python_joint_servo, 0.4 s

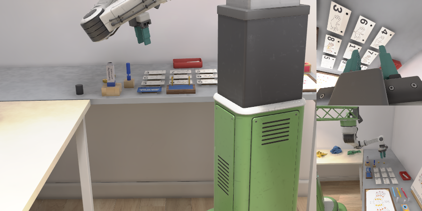R joints -68 61 79 110 -72 -100 -142, 741 46 173, 6 -18 -98, 96 27 1, 40. Torso joints 447. Base. Camera -1013 587 509, 90 -30 -33, -33 -94 -4
arm.servo_j([-1.186, 1.062, 1.375, 1.918, -1.249, -1.750, -2.480])
arm.gripper.move(0.040)
torso.move(0.447)
base.move(0.000, 0.000, 0.000)

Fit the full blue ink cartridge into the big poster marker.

arm.servo_j([-1.393, 1.227, 1.515, 2.033, -1.301, -1.738, -2.586])
torso.move(0.446)
